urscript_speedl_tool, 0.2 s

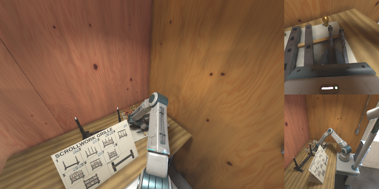R 81 758 623, 75 63 20, 27 -1 -96, 24. Base. Camera 790, 0 54 84, 100 0 0

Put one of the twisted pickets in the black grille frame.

speedl(in_tool([-0.001, -0.001, 0.003, 0.00, 0.00, 0.00]), a=5)
rq_move(255)
set_base([0.000, 0.000, 0.00])
